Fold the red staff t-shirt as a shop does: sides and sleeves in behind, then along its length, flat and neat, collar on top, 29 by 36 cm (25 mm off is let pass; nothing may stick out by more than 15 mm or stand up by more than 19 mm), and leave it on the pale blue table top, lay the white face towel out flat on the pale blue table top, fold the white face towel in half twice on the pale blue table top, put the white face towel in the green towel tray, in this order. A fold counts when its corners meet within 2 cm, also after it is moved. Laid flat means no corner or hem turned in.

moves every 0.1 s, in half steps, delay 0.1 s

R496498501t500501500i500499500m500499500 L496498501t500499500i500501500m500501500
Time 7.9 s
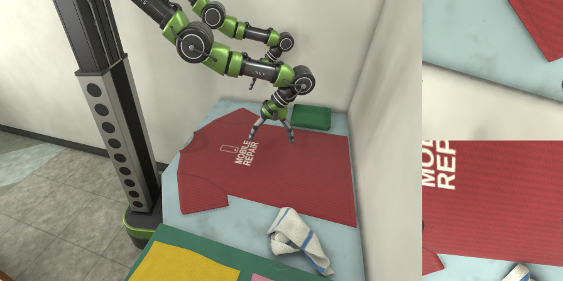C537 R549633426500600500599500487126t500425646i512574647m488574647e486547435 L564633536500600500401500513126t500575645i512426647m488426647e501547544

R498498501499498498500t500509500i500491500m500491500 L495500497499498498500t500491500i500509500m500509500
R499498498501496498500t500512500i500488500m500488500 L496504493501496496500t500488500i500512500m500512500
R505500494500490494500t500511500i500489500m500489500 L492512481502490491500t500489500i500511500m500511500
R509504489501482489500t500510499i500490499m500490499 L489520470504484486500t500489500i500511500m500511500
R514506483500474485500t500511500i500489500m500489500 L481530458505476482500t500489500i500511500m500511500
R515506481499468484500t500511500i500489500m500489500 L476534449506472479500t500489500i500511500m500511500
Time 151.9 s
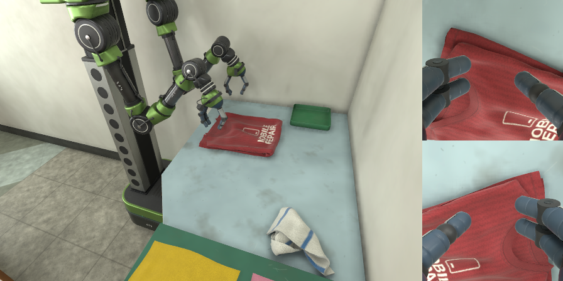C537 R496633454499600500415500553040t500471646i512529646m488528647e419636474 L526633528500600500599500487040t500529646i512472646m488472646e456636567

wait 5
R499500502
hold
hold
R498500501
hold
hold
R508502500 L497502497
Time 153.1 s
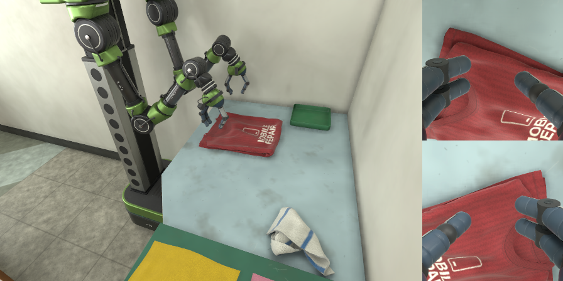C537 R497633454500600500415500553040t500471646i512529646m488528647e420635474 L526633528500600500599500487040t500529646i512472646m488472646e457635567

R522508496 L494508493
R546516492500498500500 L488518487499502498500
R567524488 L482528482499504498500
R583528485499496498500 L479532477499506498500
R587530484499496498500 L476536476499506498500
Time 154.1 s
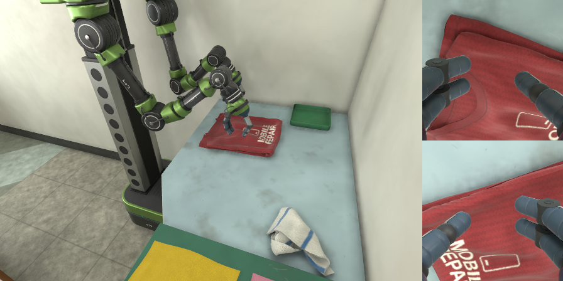C537 R522642449499600500413499550040t500471646i512529646m488528647e435630471 L520643521502600500598498482040t500529646i512472646m488472646e449637571

R589532484 L476536476499504498500
R587534484499496498500 L477538478499506498500
R585536485 L477540478498506499500
R575546486499496498500 L479546479
R560554490 L483554484499504498500
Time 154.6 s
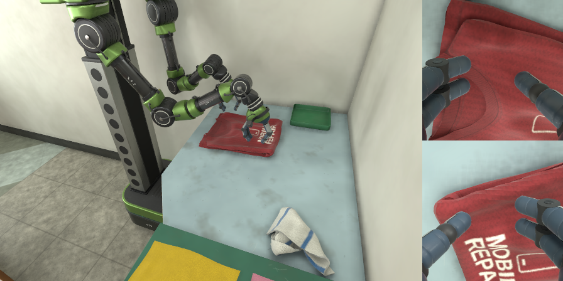C537 R541649445499600500412499547040t500471646i512529646m488528647e447624469 L516651516503600499598497478040t500529646i512472646m488472646e444638574

R536554493 L488548489
R516544497 L493538496
R504528499 L498524499
R500516500 L498514501
R498512501 L498512501
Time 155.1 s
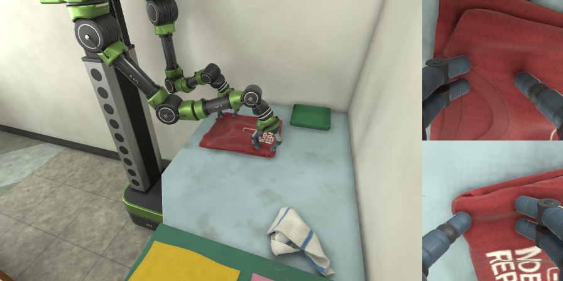C537 R550659444500600500411500546040t500471646i512529646m488528647e451621468 L514660514503600499597496476040t500529646i512472646m488472646e441638577

R498512501 L498512501
R498516501 L499514502
R498516501 L499514502
R498514501 L498512501
R498510501 L500510500t500500499
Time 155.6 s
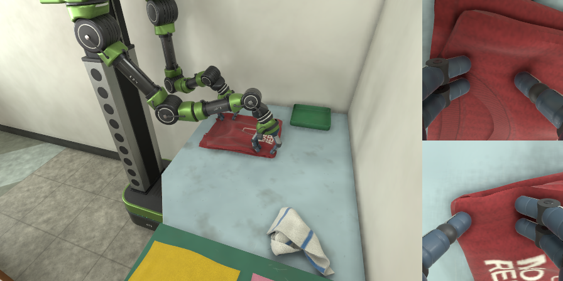C537 R550662444500600500411500546040t500471646i512529646m488528647e450621468 L514663514503600499597496476040t500529646i512472646m488472646e440638578

hold
Rt500500499m500499500
R498504501 L498506501i500500501
hold
Rt500499500i500499501 Lt500497500i500502500m500502500
Lt500492499i500505499m500506499
Lt500488497i500509498m500509498
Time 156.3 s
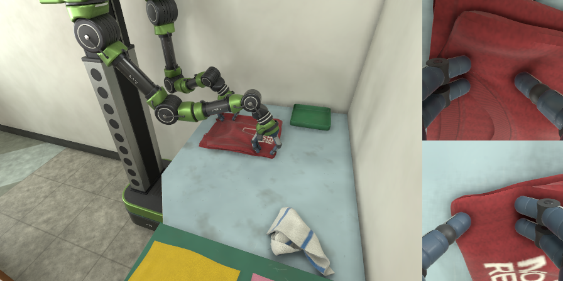C537 R550663444500600500411500546040t500471645i512528646m488528646e450621468 L514664514504600499597496476040t500529645i512472646m488472646e440638578

Lt500491498i500507499
L498504501t500497500i500503500m500504500
L498502499m500501501
Rt500500501 L496502495t500501501i500500501
Rt500501501 L495504491m500499501
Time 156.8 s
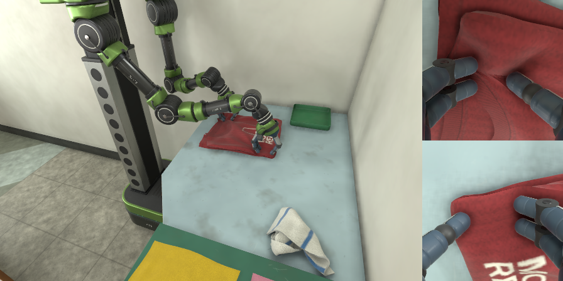C537 R550663444500600500411500546041t500470645i512528647m488528646e450621468 L514664514504600499597496476026t500522644i512478645m488479645e440638578

L494504487t500501501
Ri500501500 L493504485
L492504486t500501501
L492504486
L492504488
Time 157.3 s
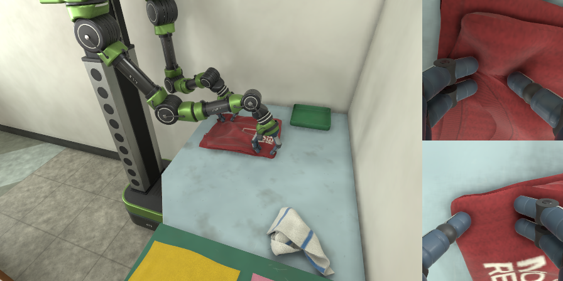C537 R550663444500600500411500546040t500471646i512528647m488528646e450621468 L513664512504600499597496477027t500522645i512479646m488479646e440638577

L494504487
L495504491i500499501
hold
hold
hold
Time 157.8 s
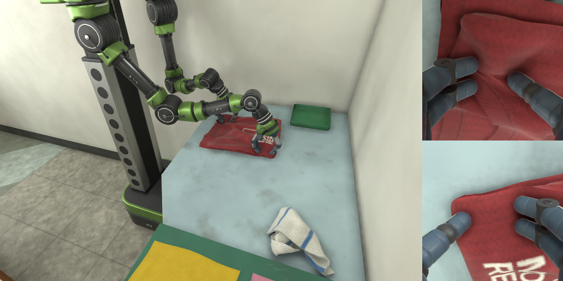C537 R550663444500600500411500546040t500471646i512528647m488528646e450621468 L512664510504600499597496477027t500523645i512479646m488479646e441638577

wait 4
Rt500500499
R498500501 L498502499
R498494501i500501500m500500501 L498496499
R498482501 L498484499
R498464499 L498466499
R495448497m500499500 L504450505
R490438495500502500500t500500501 L512438517499498502500
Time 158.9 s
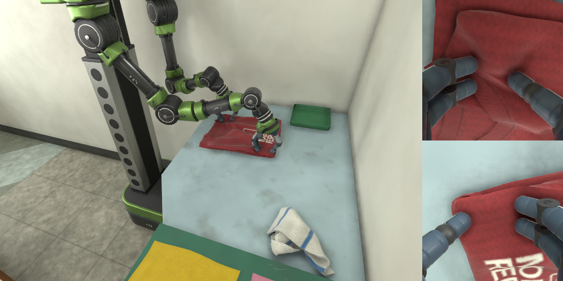C537 R550660444500600500411500546041t500471645i512528647m488528647e450621468 L512661510504600499597496477028t500523645i512478647m488478646e441638576

R484436490500504500500i500499500m500500499 L520434532501494502500t500506500i500494500m500494500
R481440487 L527434540501492502500
R479444485500504500500 L532438543501492502500
R479446485500504500500 L533440546501494502500
R479446485500506500500 L535440546501494502500
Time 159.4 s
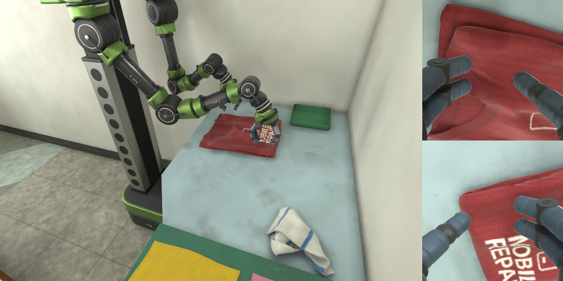C537 R547648441500600500413500548040t500471646i512528647m488528646e451620467 L517648516502600499598498481039t500529645i512472647m488473646e446638572

R479446485 L533440546501494502500
R479448485500506500500 L532442545502492501500
R481452487 L529448541502492501500
R484460488501504502500 L525456534502494501500
R489470491 L518468526501496502500
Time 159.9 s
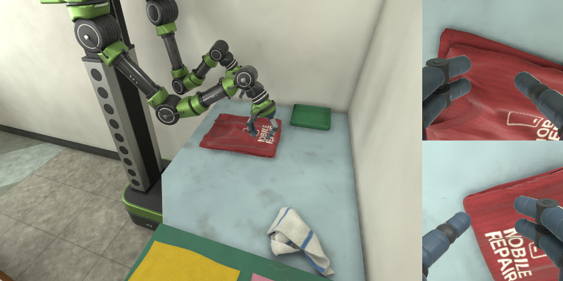C537 R543637438501600500414501552040t500471646i512528647m488528646e452620465 L524636525501600500599499485040t500529645i512472647m488472646e453636568

R493480496 L509480516
hold
hold
L498498501
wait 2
R494500495500502500500 L498500501500494500500t500498500i500502500m500501500
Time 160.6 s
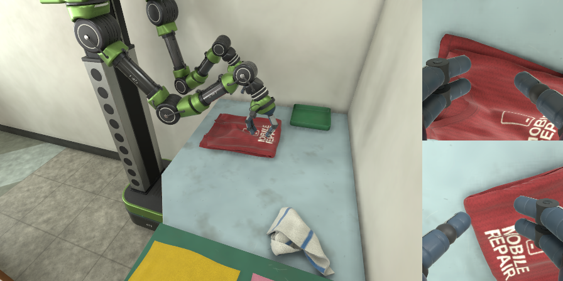C537 R542634437500600500415500552040t500471646i512528647m488528646e453619464 L526633528500600500599500487040t500529645i512472647m488472646e457635567

R490498488499506498500 L496504499500488500500t500490497i500508498m500507498
R483498478499510498500 L493508496500476500500t500496499i500504499m500503500
R478498467500514500500 L487514491500464500500t500488496i500510497m500510498
R473498460500518500500 L484516490500458500500t500504502i500497501m500498501
R473498458500518500500 L484516490500454500500
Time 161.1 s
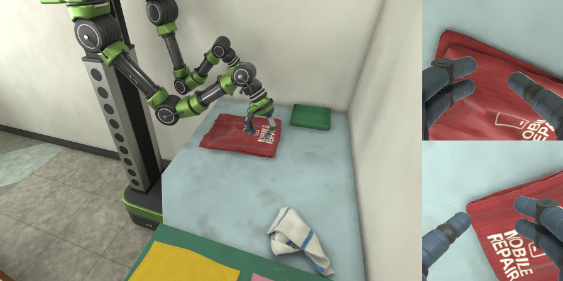C537 R540634434500600500417500556040t500471646i512528647m488528646e451619464 L526634527500600500600500498027t500522643i512478645m488477645e456635566

R473500458500518500500 L484518490500454500500
R471500459498518501500 L486518489502452499500
R471500459498520501500 L484518490502452499500
R471498459500520500500 L484516490500452500500
R473498458500518500500 L484516490500454500500
